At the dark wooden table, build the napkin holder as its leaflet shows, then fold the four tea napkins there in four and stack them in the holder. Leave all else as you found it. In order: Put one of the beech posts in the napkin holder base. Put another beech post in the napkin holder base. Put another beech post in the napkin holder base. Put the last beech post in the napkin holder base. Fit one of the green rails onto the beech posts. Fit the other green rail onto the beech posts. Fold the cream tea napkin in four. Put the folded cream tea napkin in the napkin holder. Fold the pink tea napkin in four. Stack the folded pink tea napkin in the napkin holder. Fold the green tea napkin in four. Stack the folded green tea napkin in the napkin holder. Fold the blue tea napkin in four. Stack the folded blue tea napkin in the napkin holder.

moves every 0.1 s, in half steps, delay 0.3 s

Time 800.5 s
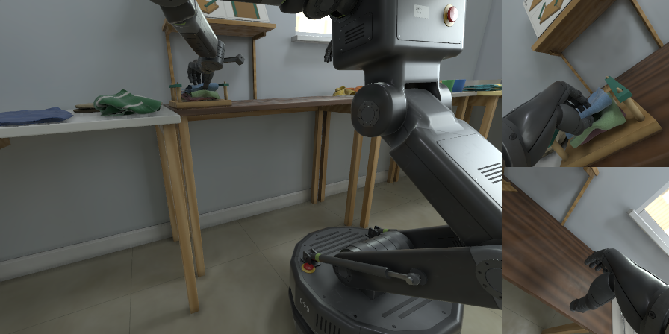C519 R600474544489598518452479585083t515498625i521596625m504596625r487596622l473593608e697422512 L458497494473578557533563430020t515470624i521435626m504435625r487437622l471433610e468448376

hold
Lt500499500
hold
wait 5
L502496496
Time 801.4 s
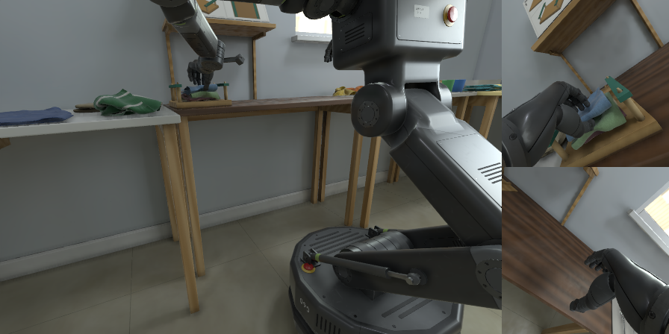C519 R600474544489598518452479585083t515498625i521596625m504596625r487596622l473593608e697422512 L458497494473578557533563430027t515474624i521432625m504432625r488431621l472430609e468448376

L505492491
L508488486500502500500
L510486482
L511484481
L511482481498502499500
L508482481496500500500e511492476
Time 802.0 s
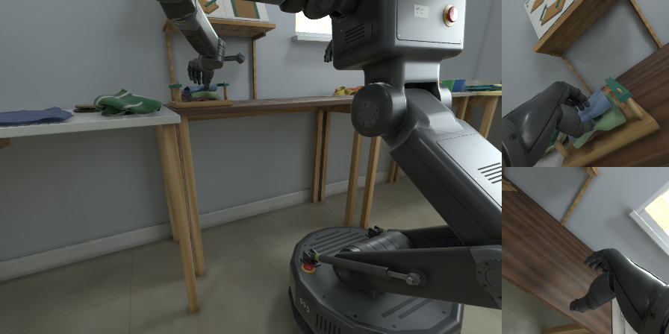C519 R600474544489598518452479585083t515498625i521596625m504596625r487596622l473593608e697422512 L459496492474578557532563429027t515474624i521432625m504432625r488431621l472430609e468447375

L507480483494500499500e511492479
L509478484
L509476484495500497500
L510478485495500497500
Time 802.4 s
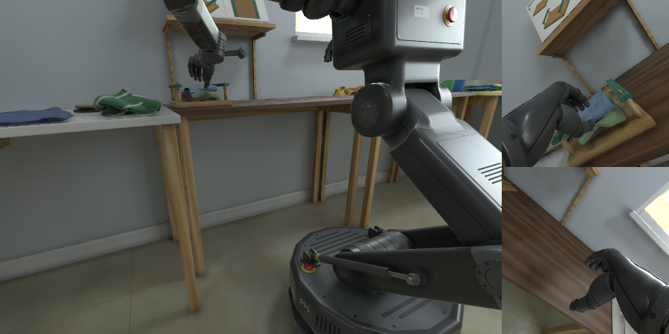C519 R600474544489598519452479585083t515498625i521596625m504596625r487596622l473593608e697422512 L460493489474579556532562428027t515474624i521432625m504432625r488431621l472430609e470444371

L508476489493502496500
L507476490491502495500
L507474492489504496500
L507474492487504495500
